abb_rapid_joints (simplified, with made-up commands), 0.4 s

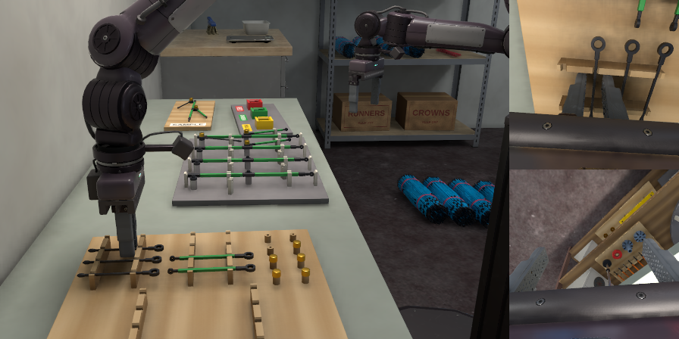R joints -17 5 -15 114 1 -97 14, 352 -148 81, 0 0 -100, 0 100 0, 110. L joints 51 77 -104 46 -43 26 115, 277 710 42, 0 0 -100, -68 73 0, 18. Torso joints 817. Base. Camera -298 1130 412, 59 -73 -35, -78 -63 0
T_ROB_R: MoveAbsJ [-16.7,4.6,-14.7,114.4,1.3,-97.1,14.1], v10, fine, tool0;
T_ROB_R: g_MoveTo 110.0;
T_ROB_L: MoveAbsJ [51.5,77.0,-104.0,46.5,-42.7,25.6,115.1], v10, fine, tool0;
T_ROB_L: g_MoveTo 17.6;
Set_torso [817.4];
Set_base [0.0,0.0,0.0];

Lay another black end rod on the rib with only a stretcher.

T_ROB_L: MoveAbsJ [51.4,77.3,-103.9,46.9,-42.4,25.4,115.2], v10, fine, tool0;
T_ROB_L: g_MoveTo 0.0;
Set_base [0.0,-0.1,0.0];
